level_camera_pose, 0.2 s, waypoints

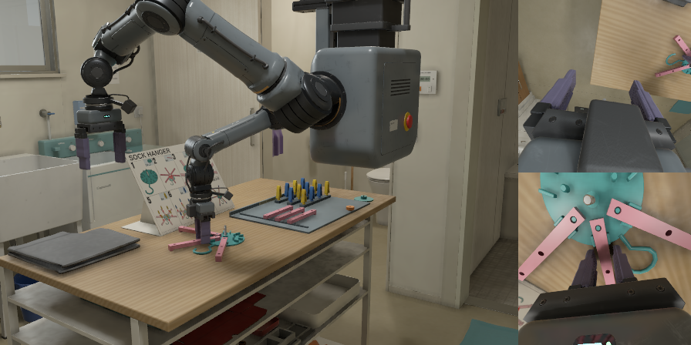R -184 520 1552, 1 100 0, 48 0 -88, 30. L -376 210 1214, 0 100 0, 56 0 83, 94. Base. Camera 542, 0 20 98, 100 1 0
R454630638501600500548500412030 L406553554500600500556500583094 B500500500

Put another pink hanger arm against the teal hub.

R454626639501600500547500412030
